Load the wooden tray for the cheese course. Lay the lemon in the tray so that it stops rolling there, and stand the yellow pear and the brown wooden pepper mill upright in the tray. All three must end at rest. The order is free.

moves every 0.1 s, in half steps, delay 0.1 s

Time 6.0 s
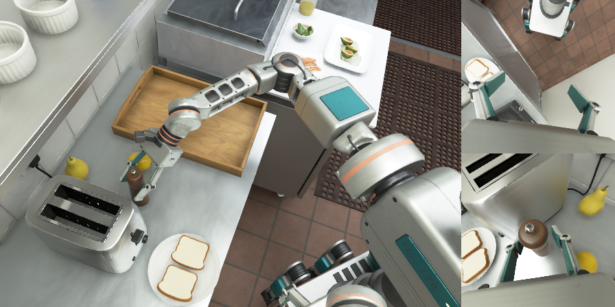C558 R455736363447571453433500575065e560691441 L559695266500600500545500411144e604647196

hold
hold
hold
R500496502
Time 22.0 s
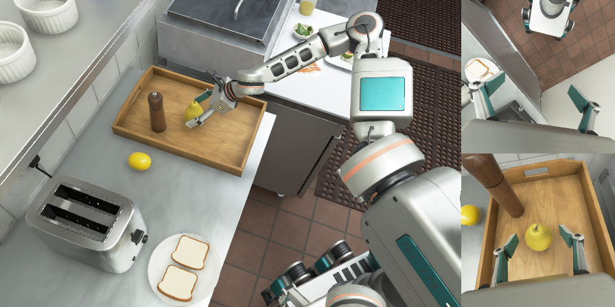C558 R494744442438577512519500598100e608659452 L559695266500600500545500411144e604647196

R528378470495502480485e526434471
R494392449495502480500
R458412428495502478500
R427440410495502478500
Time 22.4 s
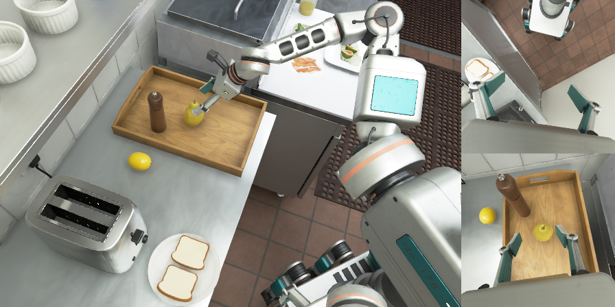C558 R498724436447584511521500598085e613647447 L559695266500600500545500411144e604646196

R411462400495502480500
R408484397494504482500
R408496399496504484500
R417510410496502484500e368540474
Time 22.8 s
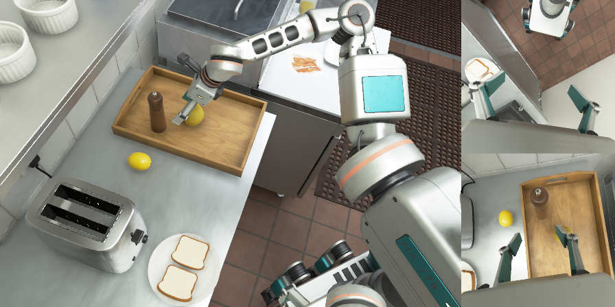C558 R483718420458590510523500597085e592645444 L559695266500600500545500411144e604647196

R427518420495502486500
R435524430495502488500
R440530436496502491500
R440536436496500491500e413496442
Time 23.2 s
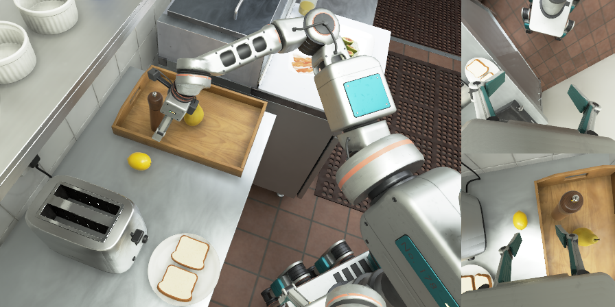C558 R471721406467594509524500597085e570651438 L559695266500600500545500411144e604647196

R440544436497500489500e417480428
R442548436497500489500
R450546444496500491500
R466532463
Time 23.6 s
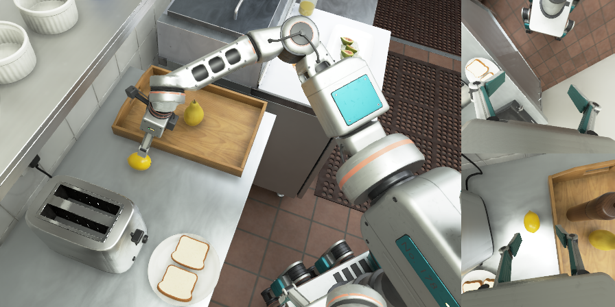C558 R461729396474596508525499597085e555649426 L559695266500600500545500411144e604646196

R484516482
hold
R500498498
hold
